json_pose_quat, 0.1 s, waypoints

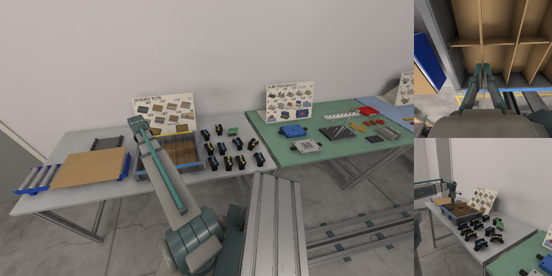R 489 -336 104, -2 4 -100, -86 -50 0, 2. Base. Camera -19 93 799, 23 -67 -70, -95 -32 0
{"arm": {"position": [0.489, -0.336, 0.104], "rotation": [0.011, -0.867, 0.498, 0.017], "gripper": 0.002}, "base": [0.000, 0.000, 0.000]}

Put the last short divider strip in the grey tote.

{"arm": {"position": [0.487, -0.334, 0.064], "rotation": [0.011, -0.867, 0.498, 0.018], "gripper": 0.000}}
